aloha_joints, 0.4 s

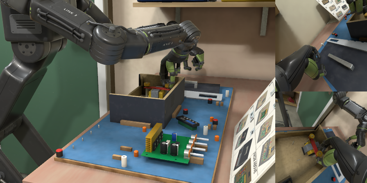R joints 60 15 -63 68 92 -82 -72, 477 1 91, 0 0 -100, -44 90 0, 24, tips 15 28 124, 24 66 126, 7 66 125, -10 40 66, -22 39 59. L joints 34 37 -26 82 66 -59 -29, 582 240 86, 13 -12 -98, -75 63 -17, 11, tips 18 -28 106, 18 -66 108, 6 -43 74, -10 -40 66, -22 -39 60. Torso joints 445. Base. Camera 500 -1087 390, -12 95 -29, 99 12 -1
[0.598, 0.639, -0.446, 1.424, 1.149, -1.026, -0.504, 0.12, 0.018, -0.028, 0.106, 0.018, -0.066, 0.108, 0.006, -0.043, 0.074, -0.010, -0.040, 0.066, -0.022, -0.039, 0.060, 1.054, 0.255, -1.107, 1.180, 1.604, -1.439, -1.265, 0.25, 0.015, 0.028, 0.124, 0.024, 0.066, 0.126, 0.007, 0.066, 0.125, -0.010, 0.040, 0.066, -0.022, 0.039, 0.059, 0.445, 0.000, 0.000, 0.000]

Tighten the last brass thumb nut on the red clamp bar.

[0.597, 0.640, -0.446, 1.428, 1.147, -1.027, -0.501, 0.12, 0.018, -0.028, 0.106, 0.018, -0.066, 0.108, 0.006, -0.043, 0.075, -0.010, -0.040, 0.066, -0.021, -0.039, 0.060, 1.032, 0.282, -1.091, 1.232, 1.575, -1.400, -1.182, 0.04, 0.015, 0.027, 0.124, 0.024, 0.062, 0.126, 0.007, 0.058, 0.125, -0.010, 0.040, 0.066, -0.021, 0.039, 0.059, 0.445, 0.000, 0.000, 0.000]
